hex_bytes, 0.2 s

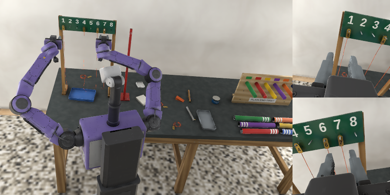R -160 851 1701, -9 5 99, 100 0 9, 32. L -438 851 1616, -9 14 99, 100 0 9, 32. Base. Camera 2199, 8 60 79, 99 -13 0

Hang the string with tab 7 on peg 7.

7D57FD66B7ED76A7FDA8D800800800800800800A8D800800800
